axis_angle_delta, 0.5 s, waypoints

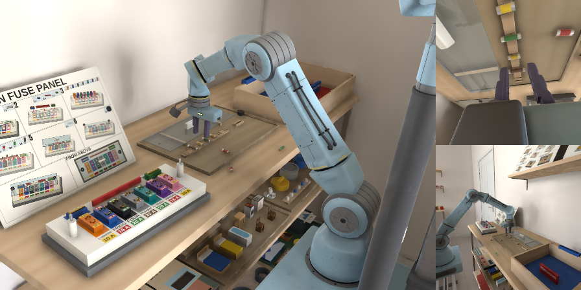R 604 -100 67, 0 0 -100, -100 -4 0, 30. Base. Camera -158 892 677, 50 -73 -47, -81 -59 5

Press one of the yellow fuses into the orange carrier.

position: 0.0 -0.1 -1.1; rotation: -0.77 0.17 0.62 0.1
base: 0.0 0.0 0.0
